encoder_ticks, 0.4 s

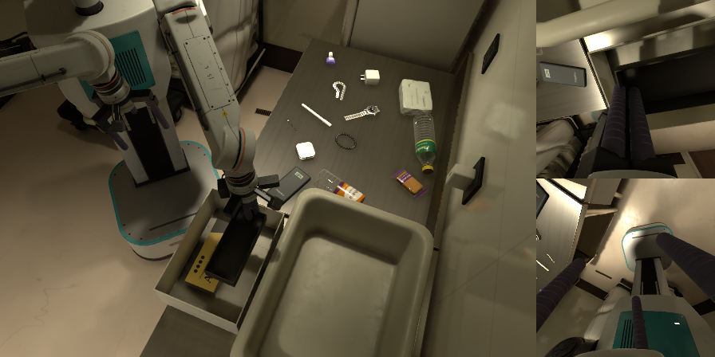R joints 123 32 89 131 95 89 -144, 331 22 242, 0 17 -99, 57 -81 -14, 116. L joints 151 -12 -2 99 23 -56 58, 628 204 163, 8 9 -99, 69 -72 -1, 9. Torso joints 661. Camera 1053 69 1001, -50 21 -84, 39 92 0
3451,2414,3065,3537,3127,3065,413,116,3762,1911,2026,3172,2311,1416,2708,9,661

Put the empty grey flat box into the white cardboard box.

3451,2414,3065,3538,3127,3064,413,116,3659,1921,2046,3136,2247,1507,2747,0,662
